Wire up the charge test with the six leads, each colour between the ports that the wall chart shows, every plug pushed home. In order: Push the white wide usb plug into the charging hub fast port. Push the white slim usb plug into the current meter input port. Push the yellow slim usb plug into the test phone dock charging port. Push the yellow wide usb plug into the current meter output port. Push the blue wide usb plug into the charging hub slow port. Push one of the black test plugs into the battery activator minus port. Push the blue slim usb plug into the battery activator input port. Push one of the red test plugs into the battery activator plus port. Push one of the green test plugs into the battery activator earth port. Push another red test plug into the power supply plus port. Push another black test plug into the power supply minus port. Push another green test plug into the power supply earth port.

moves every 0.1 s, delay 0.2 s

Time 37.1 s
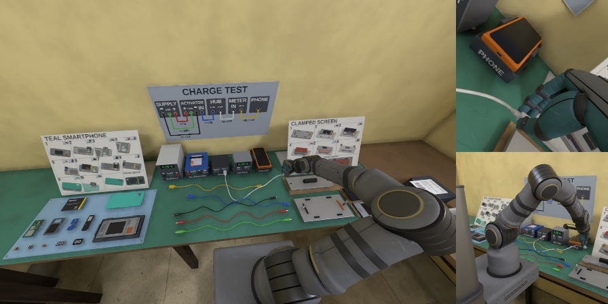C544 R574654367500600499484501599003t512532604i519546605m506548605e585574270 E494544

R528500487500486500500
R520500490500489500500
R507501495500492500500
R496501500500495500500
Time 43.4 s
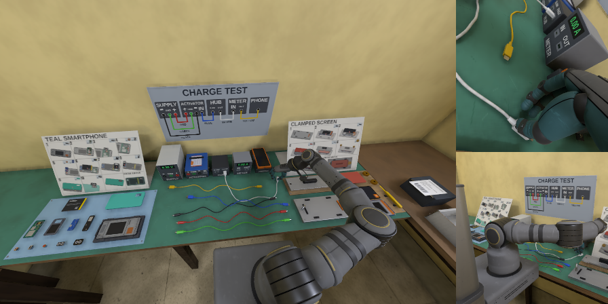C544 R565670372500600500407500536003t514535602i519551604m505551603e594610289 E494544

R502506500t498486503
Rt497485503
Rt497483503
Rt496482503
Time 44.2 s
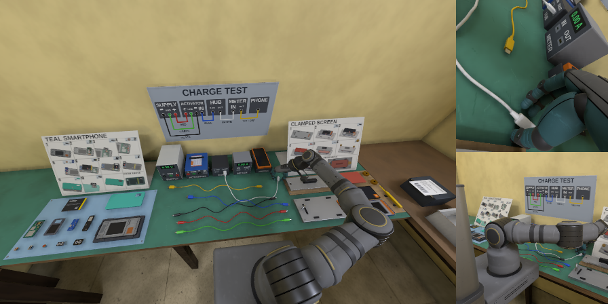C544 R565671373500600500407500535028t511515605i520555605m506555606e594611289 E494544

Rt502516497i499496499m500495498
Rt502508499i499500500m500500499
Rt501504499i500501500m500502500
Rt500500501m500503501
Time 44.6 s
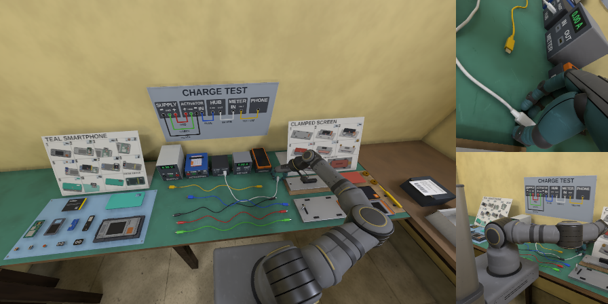C544 R565671373500600500407500535015t513526604i519553605m506553604e594611289 E494544

Rt500499501i501502501
hold
hold
R501501502500497500500t501498500i500501500
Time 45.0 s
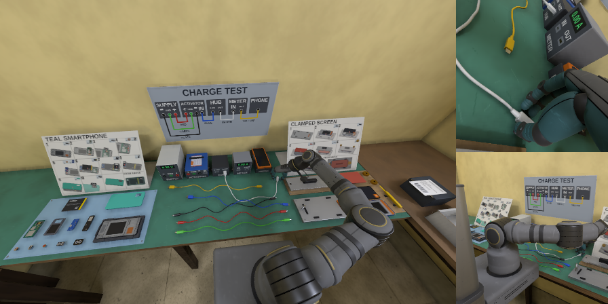C544 R565671373500600500407500536017t513526604i520555605m506555605e594611289 E494544

R501501502500495500500
R501501502500495500500t500497500
hold
hold
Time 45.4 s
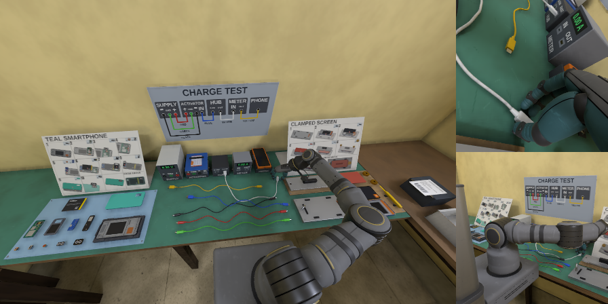C544 R565671373500600500405500531018t514525604i520555605m506555605e593612291 E494544

hold
Rt499504500i500495500m500495500
hold
R500501501i500494500m500495500
Rt500504500i500493500m500495500
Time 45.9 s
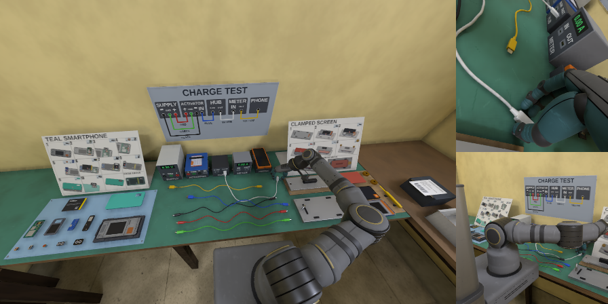C544 R565671373500600500405500530014t513526604i520553606m506552605e593612291 E494544

Rt500504500i500493500m500495500
Rt500499500i500492499m500500499
Rt500506498i499495498m500497498
Rt502516494i498492496m499493496
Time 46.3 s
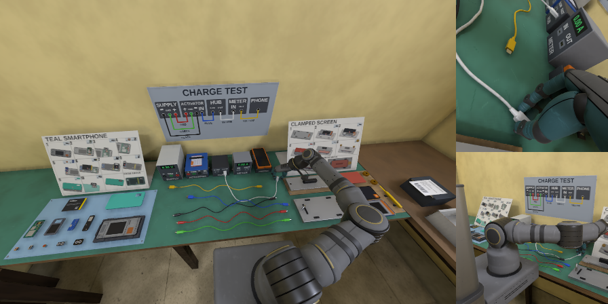C544 R565671373499600500405499531010t513526605i521549607m506549606e593612291 E494544

Rt503526489i497490495m499489495
Rt504526489i497488495m499488495
hold
Rm499488494
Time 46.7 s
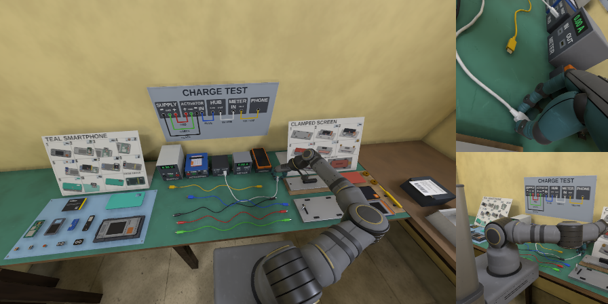C544 R565671373499600500405500530007t513529604i521548605m506548605e593612291 E494544

Rm498488494
hold
hold
Ri497490496
hold
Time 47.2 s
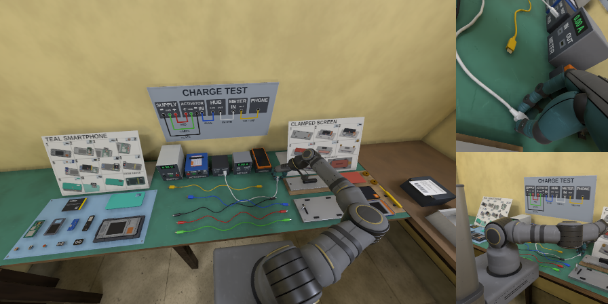C544 R565671373500600500405500530007t513529604i521548606m505548605e593612291 E494544

hold
hold
Ri498489496
Ri498491497
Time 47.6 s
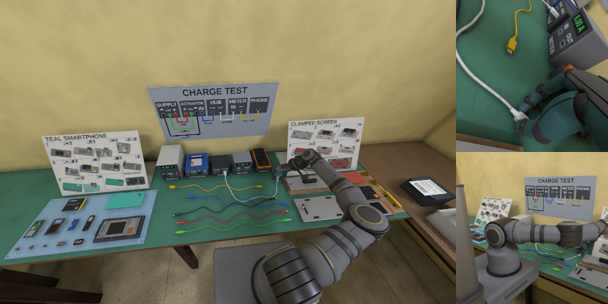C544 R565671373500600500405500530007t513529604i520548606m505548605e593612291 E494544

hold
hold
R500501501
hold
hold
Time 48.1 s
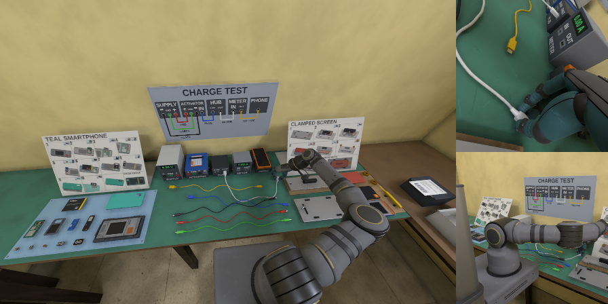C544 R565671373500600500405500530007t513529604i520549606m505548605e593612291 E494544

R500494499
R500486496
R500474492500498500500
R499467490500496500500
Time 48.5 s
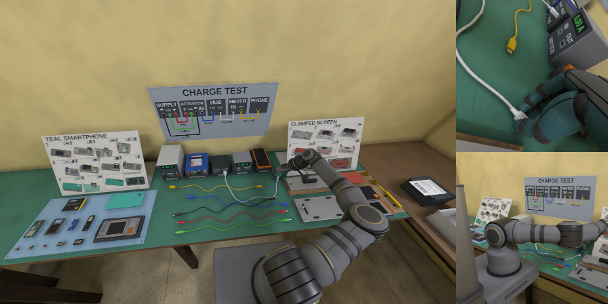C544 R566670373500600500405500531007t513529604i520549606m505548605e593610290 E494544

R493461486500494500500e502483489
R484459482500492500500e502484487
R469468478499491500500
R455481478499490500500
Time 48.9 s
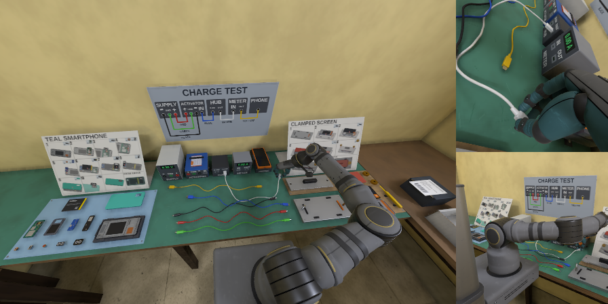C544 R564657369500600500403500525007t514530604i520549606m505548605e594604286 E494544

R446492481499489500500
R442497486500489501500
R440499490500489501500
R440501494500490501500e490500522
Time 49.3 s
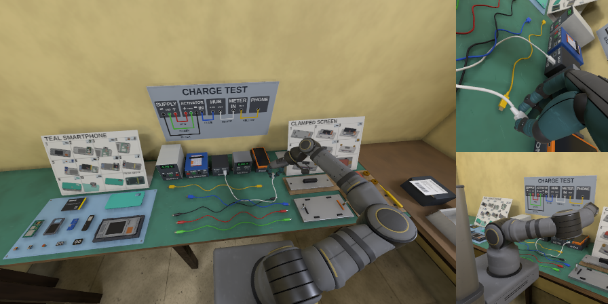C544 R548650361501600500401501512007t514530604i520549606m505548605e593599286 E494544

R440503497500490500500
R442506502500490500500
R453513513500490500500
R467520524500491501500
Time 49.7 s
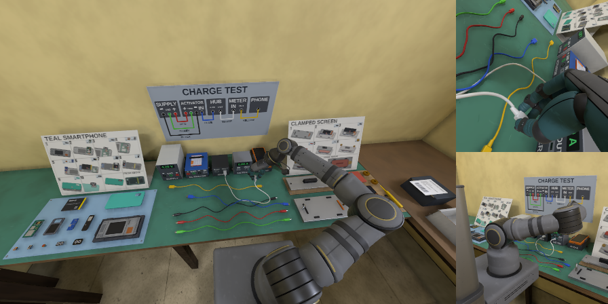C544 R525650359500600500400500499007t514530604i520549606m505548605e588598296 E494544

R482523530500493501500
R491521529500495501500
R497515524
R499509519501499500500
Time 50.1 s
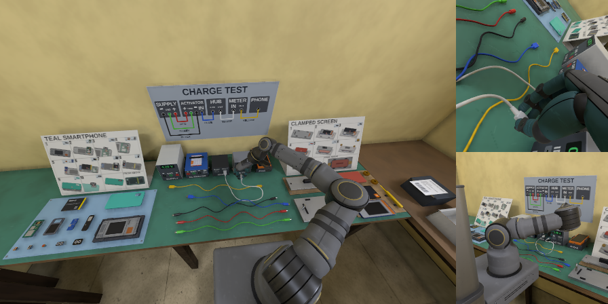C544 R513658367500600499401500488007t514530604i520549606m505548605e579603309 E494544

R500504511
hold
R500500501
hold
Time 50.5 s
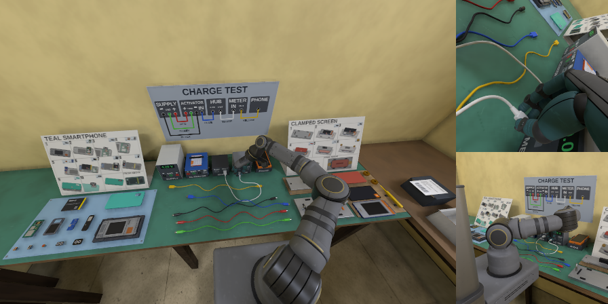C544 R513661373500600500401500486007t514530604i520549606m505548605e576606312 E494544

hold
R500499503500496500500
R500499506500493500500
R500500507500493500500
R500500505
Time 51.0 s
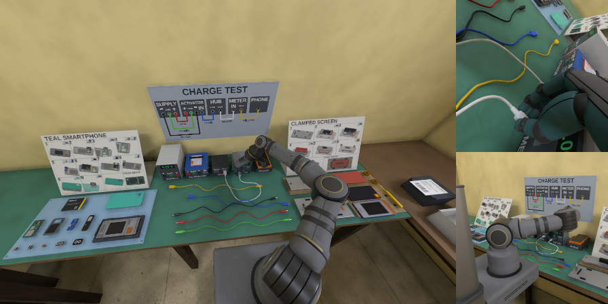C544 R513661374500600500401500483007t514530604i520549606m505548605e574606314 E494544

R500499503
R500498502
R500500502
R500501502
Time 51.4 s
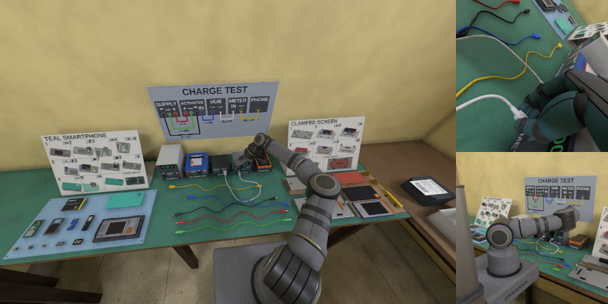C544 R513661376500600500402500479007t514530604i520550606m505548605e572607315 E494544

hold
R499499501
R499499501
R500500502
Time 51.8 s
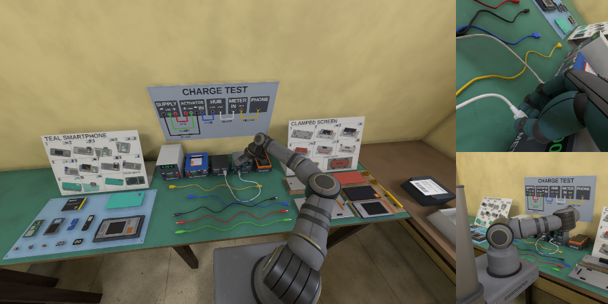C544 R513661376500600500402500479007t515530604i520550606m505548605e572607315 E494544

hold
R501500503
hold
hold
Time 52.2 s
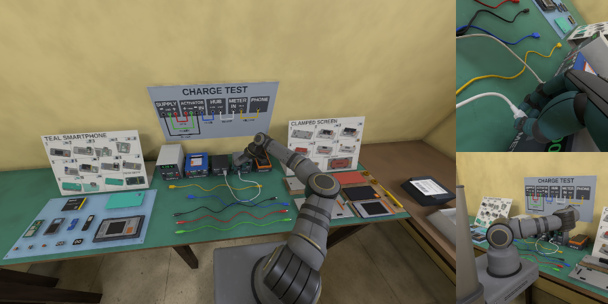C544 R512661376500600500402500479007t515530604i520550606m505548605e572607315 E494544

hold
R502500504
R502500506
R502500508
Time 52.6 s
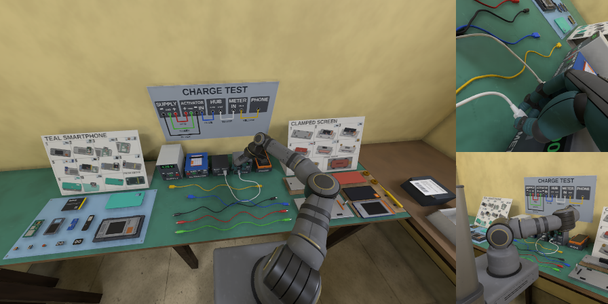C544 R513661377500600500402500479007t515530604i520551607m505548605e572607316 E494544

R502500508
R502501507
R502501506
R502501506502501500500
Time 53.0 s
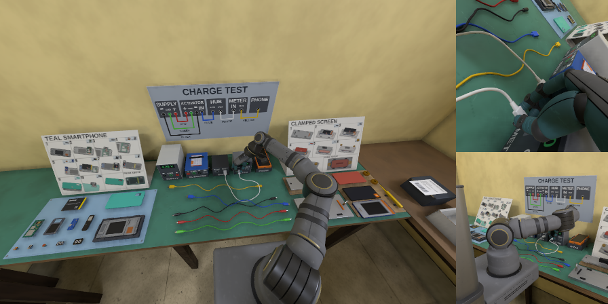C544 R513661378500600500402500478006t518532603i521552607m505549606e570607317 E494544

R502501506504501500500e503503499
R502501506505501500500
R502501506505501500500
R501501506
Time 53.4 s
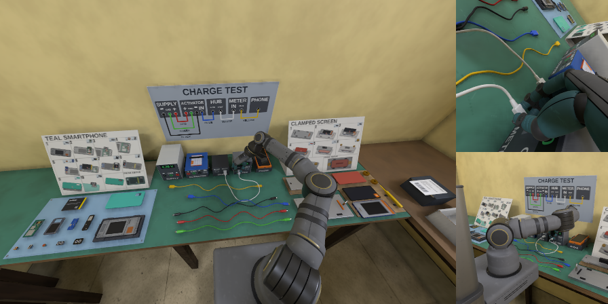C544 R513661379499600502402500479006t520533603i521553607m505549606e571608317 E494544

R501500505
R501500503
R501501500501500500500
R501501498
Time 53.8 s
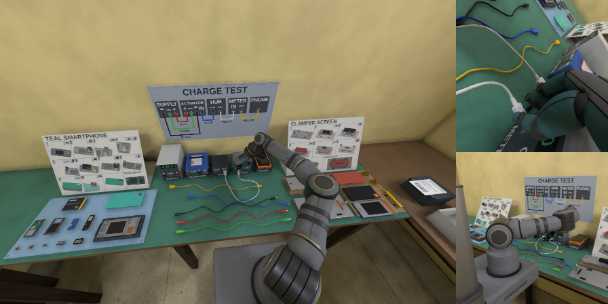C544 R513661379499600505402500479005t521533603i521553607m505549606e572608316 E494544

R501500497
hold
hold
hold
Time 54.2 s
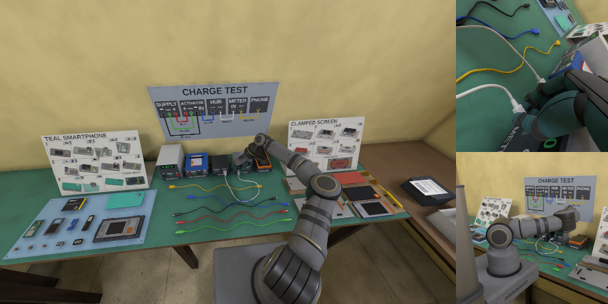C544 R513661378499600506402500479006t519533603i520553607m504549606e574607314 E494544

Rt499511496i499493498m500493497
R500500500t501500500i500500501m500499500
Rt500499500i500501500m500501500
R500500499500501500500t500499500i500502500m500502500
R500500497500506500500t499499499i500503499m500502499
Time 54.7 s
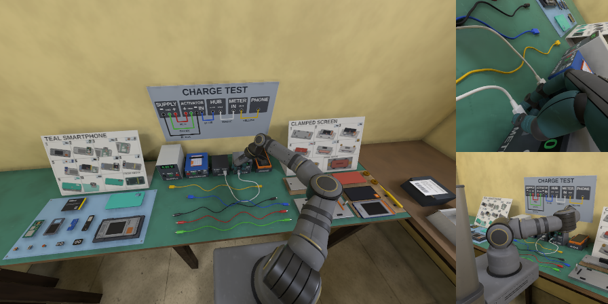C544 R512661378499600506402500479009t520531604i520554608m504550606e573607314 E494544

R500501495500510500500t499498499m500503499
R500501495500509501500t497493501i499504499m500505500
Rt495493501i499502499
Rt495495501i500500499m501502500
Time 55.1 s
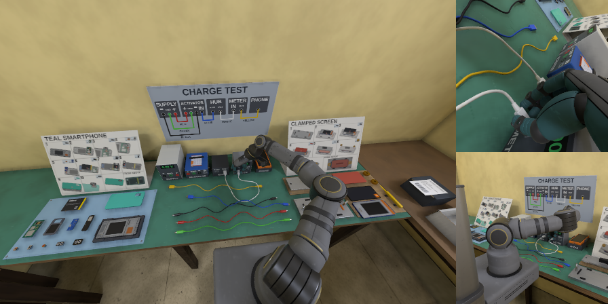C544 R512662376500600506401500488014t519528603i520557607m504553605e576606312 E494544

hold
Rt498499500i500498499
Rt498502501i500495500m500497500
Rt499504500i500494500m500495500
Ri500495500m500495500
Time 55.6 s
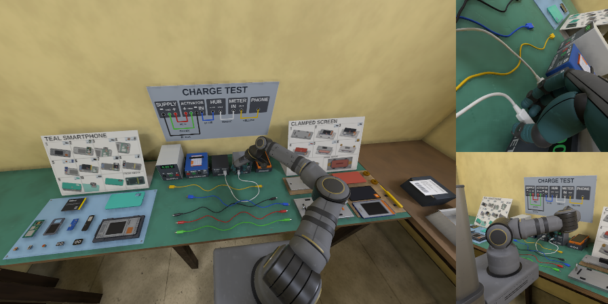C544 R512662376499600506401500489020t514523604i520556605m505555605e577606312 E494544

Rt500506500i500493500m500495500
Ri500498500m500495500
Rt499500500m500494500
Rt500506498i499495498m500497498
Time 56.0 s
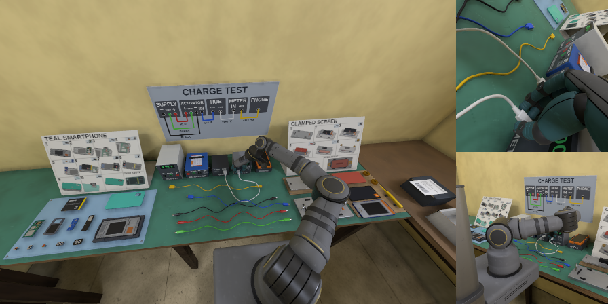C544 R512662376499600506401500489010t513527605i520550606m505550606e577606312 E494544

Rt501517493i498489496m499493495
Rt503527488i497486494m499489493
Rt503528487i497486494m499488493
Ri497485494
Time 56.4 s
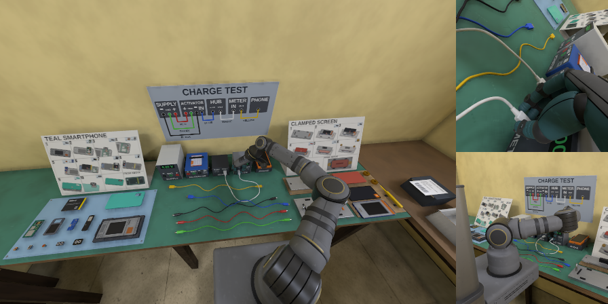C544 R512662376499600506401500489007t513529604i520549605m505548605e577606312 E494544

Rm499487494
hold
hold
Rt504526488
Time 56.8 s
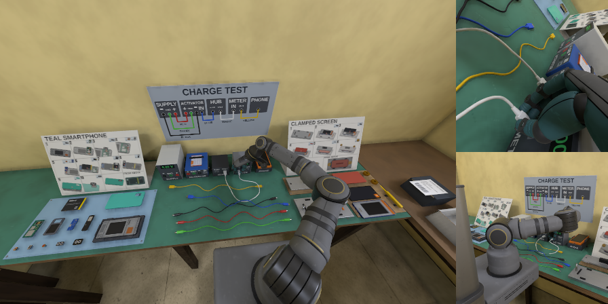C544 R512662376499600506401499489007t513529604i519549606m505548605e577606312 E494544

hold
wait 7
R501499503
R502499506
R502500508
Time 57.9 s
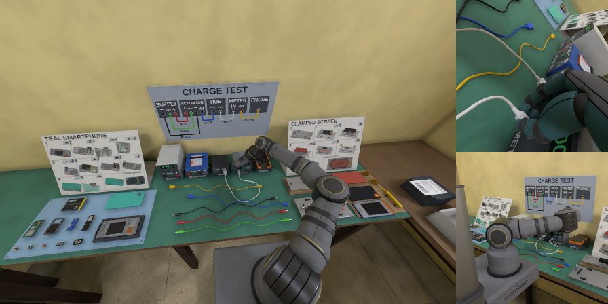C544 R512662376499600506401500489007t513529604i519549606m504548605e576606312 E494544

R502500509
R501500509
R501500508
hold
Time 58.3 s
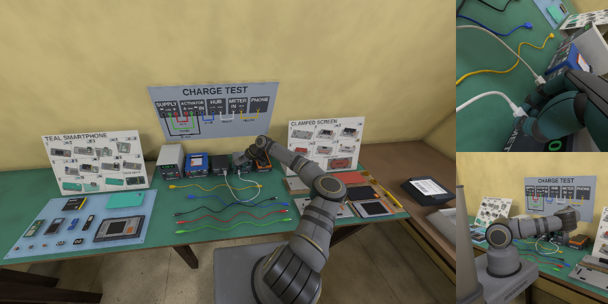C544 R512661378499600505401499489006t517530604i519550606m504548606e575607313 E494544

R502501507
hold
R502501507t498525488
Rt496525488
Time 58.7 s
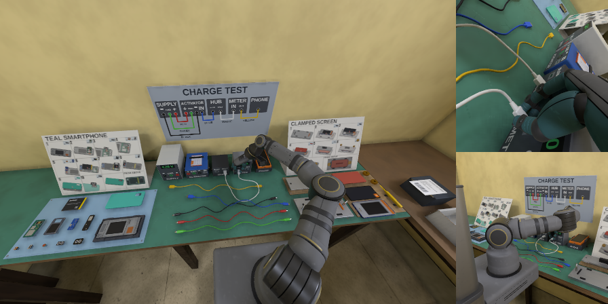C544 R512661379499600505401499488006t518531604i519550606m505548606e574607314 E494544

R501500507t495525487
R501500504i498486494
R501501502m499491496
R501501500
R501500499
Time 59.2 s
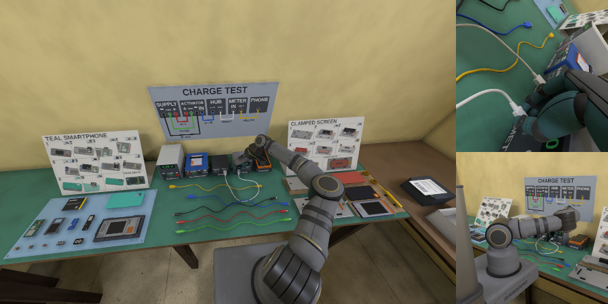C544 R512661379499600505401499488006t517531604i519550606m505548606e575607314 E494544

R500500499
hold
hold
R500500501t498519491i499489496m500492497
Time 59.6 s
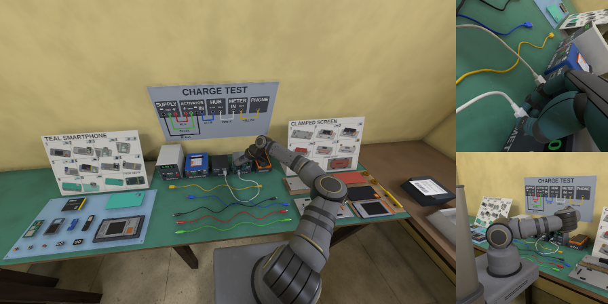C544 R512661378499600506401499489006t514531604i519550606m503549606e576606312 E494544

Rt499507498i500496499m500497499
R500499501t500499500i500501500m500501500
R500497500t500499500i500502500
R500492497t500499500i499502500m500502500
